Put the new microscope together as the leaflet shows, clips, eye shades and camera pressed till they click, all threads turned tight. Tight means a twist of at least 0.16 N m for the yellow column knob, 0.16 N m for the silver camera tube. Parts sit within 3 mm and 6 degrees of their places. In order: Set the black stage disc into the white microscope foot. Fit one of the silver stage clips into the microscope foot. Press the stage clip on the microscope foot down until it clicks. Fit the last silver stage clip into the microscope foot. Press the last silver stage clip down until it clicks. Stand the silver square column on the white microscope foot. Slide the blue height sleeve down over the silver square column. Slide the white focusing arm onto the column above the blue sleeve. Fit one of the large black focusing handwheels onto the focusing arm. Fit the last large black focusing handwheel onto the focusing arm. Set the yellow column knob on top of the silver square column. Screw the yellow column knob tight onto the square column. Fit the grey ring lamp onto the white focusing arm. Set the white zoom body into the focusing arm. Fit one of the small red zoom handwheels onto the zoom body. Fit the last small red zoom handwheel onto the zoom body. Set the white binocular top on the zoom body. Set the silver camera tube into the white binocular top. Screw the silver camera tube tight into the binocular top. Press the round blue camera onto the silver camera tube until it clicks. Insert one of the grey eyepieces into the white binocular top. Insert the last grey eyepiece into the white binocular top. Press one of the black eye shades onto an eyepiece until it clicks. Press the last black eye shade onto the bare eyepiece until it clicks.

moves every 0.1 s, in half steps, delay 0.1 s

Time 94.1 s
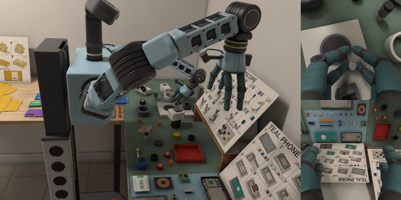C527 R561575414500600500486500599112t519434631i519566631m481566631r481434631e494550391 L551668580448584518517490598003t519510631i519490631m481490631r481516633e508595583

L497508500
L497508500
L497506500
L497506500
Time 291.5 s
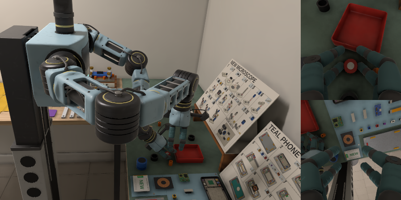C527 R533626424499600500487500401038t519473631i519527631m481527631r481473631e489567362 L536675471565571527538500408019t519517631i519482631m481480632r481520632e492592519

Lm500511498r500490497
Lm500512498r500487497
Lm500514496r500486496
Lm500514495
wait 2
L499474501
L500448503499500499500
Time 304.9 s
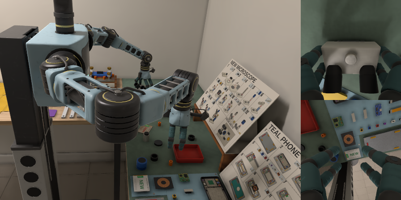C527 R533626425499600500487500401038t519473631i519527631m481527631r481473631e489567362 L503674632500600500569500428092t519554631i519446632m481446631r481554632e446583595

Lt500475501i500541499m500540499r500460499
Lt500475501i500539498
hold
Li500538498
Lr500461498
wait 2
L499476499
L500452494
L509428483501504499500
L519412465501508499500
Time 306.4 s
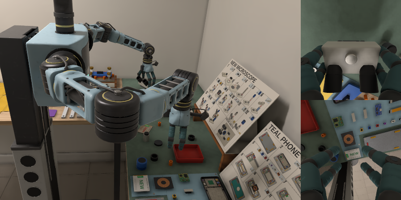C527 R533626425499600500487500401038t519473631i519527631m481527631r481473631e489567362 L508658625501600501564500423090t519553632i519447632m481447632r481553632e440576598

L560382399500538497500
L559382397500540497500
L559382397500540497500
L560384396500540497500
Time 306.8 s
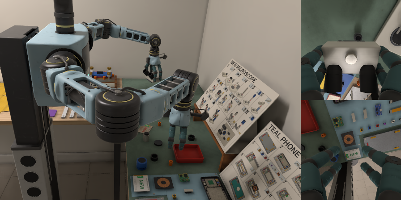C527 R533626425499600500487500401038t519473631i519527631m481527631r481473631e489567362 L519637608503600501545499411090t519553632i519447632m481447632r481553632e442572598

L560388393500540497500
L565396389500538497500
L567416383500534497500
L569440382500530497500e582480464
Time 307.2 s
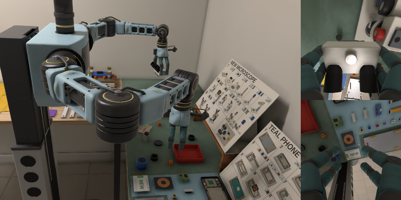C527 R533626425499600500487500401038t519473631i519527631m481527631r481473631e489567362 L528622594504600501528499404090t519553632i519447632m481447632r481553632e449570596

L562470392501524499500
L550492411501518499500
L533514439
L517528466
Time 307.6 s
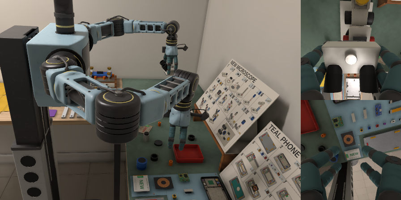C527 R533626425499600500487500401038t519473631i519527631m481527631r481473631e489567362 L539616577505600501513500401090t519553632i519447632m481447632r481553632e460567591

L506526486
hold
hold
hold
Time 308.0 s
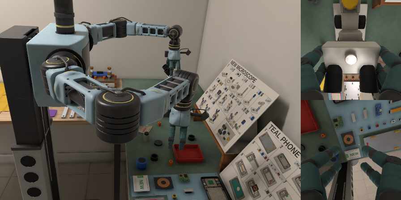C527 R533626425499600500487500401038t519473631i519527631m481527631r481473631e488567362 L542620573505600501511500401090t519553632i519447632m481447632r481553632e463568590

hold
hold
L496500499499500501500
L496506501500498503500
L496508501499498504500
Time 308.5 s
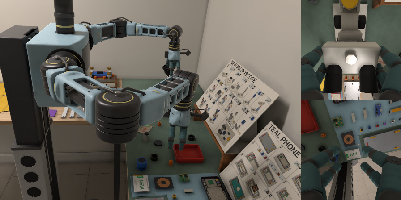C527 R533626425499600500487500401038t519473631i519527631m481527631r481473631e488567362 L541621573505600500511499401090t519553632i519447632m481447632r481553632e463569590

L496510501500498503500
L497508500
L497508500
L499508499
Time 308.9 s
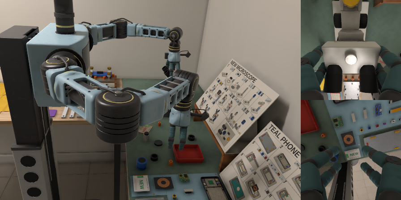C527 R533626425499600500487500401038t519473631i519527631m481527631r481473631e488567362 L541623573503600500512499401090t519553632i519447632m481447632r481553632e464569589

L497508497
L497508497
L497510497
L497508497
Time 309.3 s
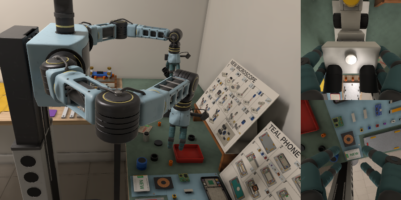C527 R533626425499600500487500401038t519473631i519527631m481527631r481473631e488567362 L541625573504600500512500401090t519553632i519447632m481447632r481553632e464570589

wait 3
L497500500t500481501i500529500m500529500r500470500
Lt500494501i500510501m500510501r500490501
Lt500501500i500499500m500499500r500501500
L499500499t500503500i500497500m500497500r500503500
Lt500504500i500496500m500496500r500504500
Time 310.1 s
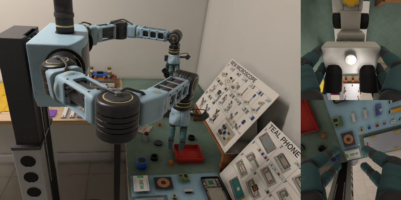C527 R533626424499600500487500401038t519473631i519527631m481527631r481473631e489567362 L541626573504600500512500401094t519555631i519445632m481445631r481555632e464570589

Li500497501m500497501
Lr500501500
Lt500502500i500499500m500498500r500501500
Lt500502500i500499499r500502500
Li500499499
Li500498499m500499499
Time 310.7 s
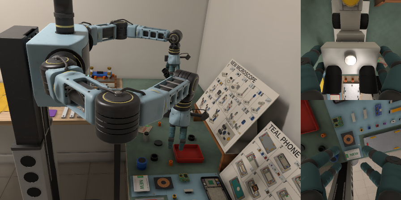C527 R533626424499600500487500401038t519473631i519527631m481527631r481473631e489567362 L541626573504600500512500401102t519560631i519441632m481441632r481559632e464570589

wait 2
L496478499m500499500
L494456500
L494438500
L494434500
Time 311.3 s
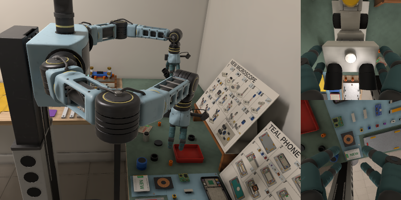C527 R533626425499600500487500401038t519473631i519527631m481527631r481473631e489567362 L541624573504600500513500401104t519560631i519440631m481439631r481560632e464570589

L496434499
L496440499
L497448500
L496458499
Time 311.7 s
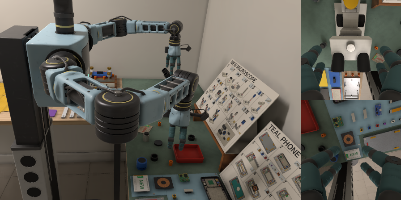C527 R533626424499600500487500401038t519473631i519527631m481527631r481473631e489567362 L541613573504600500512499401104t519560631i519440631m481439631r481560632e464567589

L497470500
hold
hold
hold
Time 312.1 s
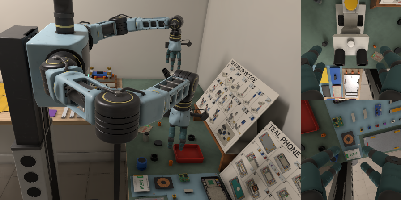C527 R533626424499600500487500401038t519473631i519527631m481527631r481473631e489567362 L541608573504600500513499401104t519560631i519440631m481439631r481560632e464565589

hold
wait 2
L486498474500496500500t500489500i500512500m500511500r500489500
L475498446500490500500
L460498411500480500500t500489500i500512500m500511500
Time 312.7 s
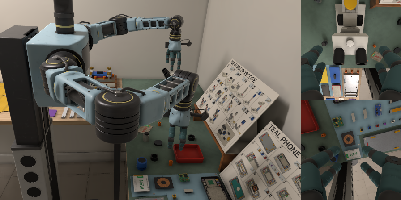C527 R533626425499600500487500401038t519473631i519527631m481527631r481473631e489567362 L540608571504600500513500401095t519555632i519444631m481443632r481556632e464565589

L449500385499470501500t500489499i500511499m500510499r500491499
L440506365499460501500t500489500i500512500m500511500r500490500e509498494
L435514351497452503500t500489500i500512500m500511500r500490500e517496489
L433534350497444503500t500488500i500513500m500512500r500489500
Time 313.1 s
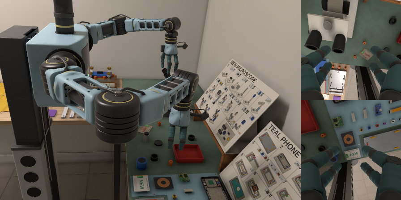C527 R533626424499600500487500401038t519473631i519527631m481527631r481473631e489567362 L533608553504600501530500405068t519541631i519458631m481456631r481544631e464565589

L433558352496440504500t500488500i500512500m500512500r500489500
L438582362496438504500t500488500i500512500m500512500r500489500
L440602371496436504500t500495500i500506500m500512500r500488500
L444616381497436503500t500495500i500505500m500505500r500495500
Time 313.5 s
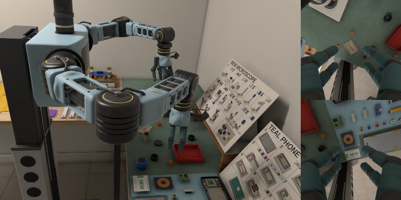C527 R533626424499600500487500401038t519473631i519527631m481527631r481473631e489567362 L523618530502600501559500419040t519528631i519471631m481469631r481533632e468566586

L449626388497438503500i500504500m500505500r500494500
L450630392497442500500t500496499i500505499m500504499r500496499
L453630395497446500500t500492498i500512497m500512497r500488497
L456622403497454500500t500499500i500501500m500502500r500497500
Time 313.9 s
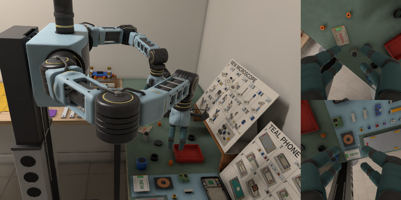C527 R533626424499600500487500401038t519473631i519527631m481527631r481473631e489567362 L516638513500600501582500443032t519524631i519476631m481475631r481526631e476574579

L460610416497464500500t500502500
L469592440497476500500t500504501m500496501r500503501
L481576463e513536468
L489552483
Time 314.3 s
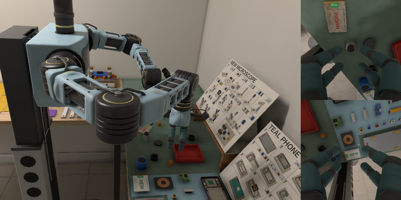C527 R533626424499600500487500401038t519473631i519527631m481527631r481473631e489567362 L510655500500600501592501460031t519524631i519477631m481477631r481523631e482584570

L494528494499498499500
hold
hold
hold
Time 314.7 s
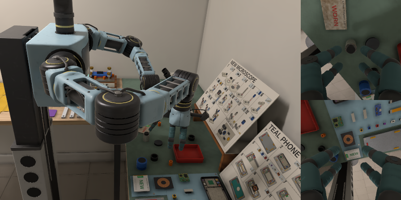C527 R533626424499600500487500401038t519473631i519527631m481527631r481473631e489567362 L510660498500600500592500462032t519524631i519476631m481476631r481524631e483587568

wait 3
L499500501
hold
hold
L497520503
L497540503
L497554503
L497554503
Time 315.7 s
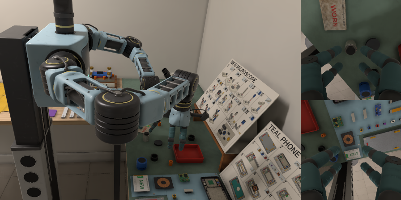C527 R533626424499600500487500401038t519473631i519527631m481527631r481473631e489567362 L510662499500600500592500462032t519524631i519476631m481476631r481524631e483588568

L497548503
L496540501
L497530500
L497522500
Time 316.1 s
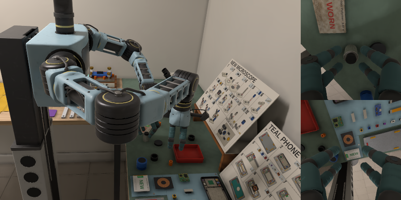C527 R533626424499600500487500401038t519473631i519527631m481527631r481473631e489567362 L510671499500600500592500462032t519524631i519476631m481476631r481524631e482591566

L499514501
hold
hold
hold
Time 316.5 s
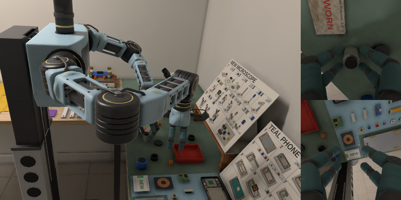C527 R533626424499600500487500401038t519473631i519527631m481527631r481473631e489567362 L510674499500600500592500462032t519524631i519476631m481476631r481524631e482593566

hold
Lt500495500i500505500m500505500r500495500
hold
Lt500495500r500495500
Lt500495500i500505500m500505500r500495500
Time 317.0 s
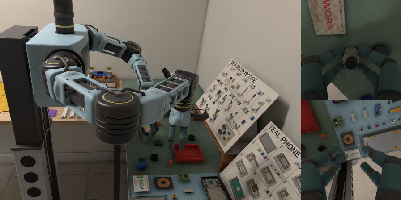C527 R533626424499600500487500401038t519473631i519527631m481527631r481473631e489567362 L510674499500600500592500462024t519520631i519480631m481480631r481520631e482593566

Lt500495500i500505500m500505500r500495500
Lt500495500i500505500r500495500
Lt500495500i500505500m500505500r500495500
Lt500495500i500505500m500505500r500495500
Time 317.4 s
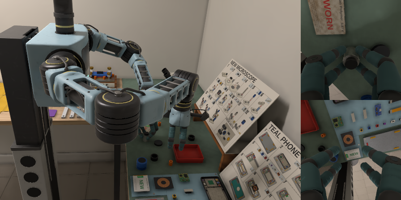C527 R533626424499600500487500401038t519473631i519527631m481527631r481473631e489567362 L510674499500600500592500462014t519515631i519485631m481485631r481515631e482593566

Lt500495500i500505500m500505500r500495500
Lt500495500i500505500m500502500r500499500
Lt500495500i500505500m500499500
Lt500494500i500501500
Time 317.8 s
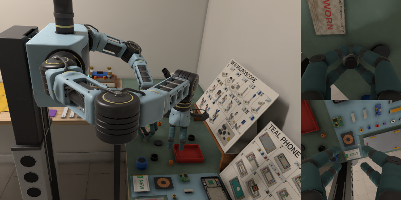C527 R533626424499600500487500401038t519473631i519527631m481527631r481473631e489567362 L510674499500600500592500462004t519510631i519489631m481487631r481513632e482593566

Lt500497499i500505498m500506498r500493498
Lt500493496i500512494m500515494r500485494
Lt500491494i500516492m500518492r500482492
Lt500492495
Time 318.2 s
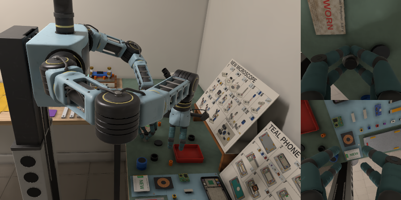C527 R533626424499600500487500401038t519473631i519527631m481527631r481473631e489567362 L510674499500600500592500462000t519506630i519492630m481489631r481510631e482593566

Lt500492496i500514493m500516493r500484492
hold
Lr500484493
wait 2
L499474501
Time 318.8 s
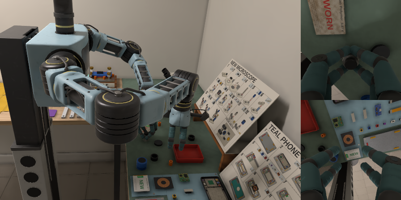C527 R533626424499600500487500401038t519473631i519527631m481527631r481473631e489567362 L510674499500600500592500462000t519505630i519493630m481491630r481509631e482593566

L501448504500498500500
L511422517500484500500
L525410534500466500500t499491496i500515493m500516493r500483492
L539400554500444500500t499490495i500517491m500518491r500481490
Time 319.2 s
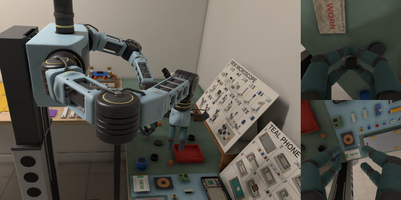C527 R533626424499600500487500401038t519473631i519527631m481527631r481473631e489567362 L510668499500600500593500463000t519505630i519493630m481491630r481509631e482590567

L549394567500426500500t499489494i500519490m500520490r500479489
L555392573500414500500t499488494i500520489m500521489r500478488e481450541
L553396571500408500500e484454532
L549402567501404499500e484454530
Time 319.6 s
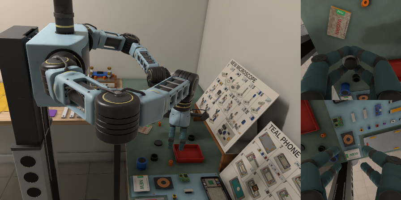C527 R533626424499600500487500401038t519473631i519527631m481527631r481473631e489567362 L517651509500600500600500498000t519505629i519494630m481492630r481509631e479583574

L548408563501404499500
L545414560499406499500
L543416558499406499500
L542418560499406499500
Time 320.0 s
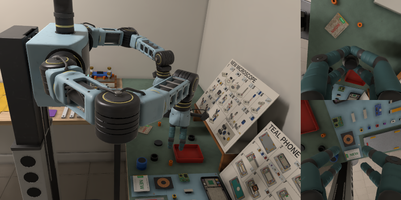C527 R533626424499600500487500401038t519473631i519527631m481527631r481473631e489567362 L525636519501600500587499549000t519505630i519494630m481492630r481509631e476577579

L540420561499406499500
L539424565499406499500
L538428572499406499500
L533436582499406499500
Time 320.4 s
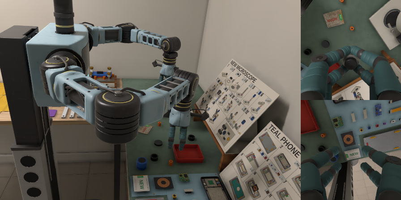C527 R533626424499600500487500401038t519473631i519527631m481527631r481473631e489567362 L532624529502600500551499586000t519505630i519494630m481492630r481509631e475572581

L530442591499406499500
L527448602499406499500
L526454612499406499500
L523460623499408499500
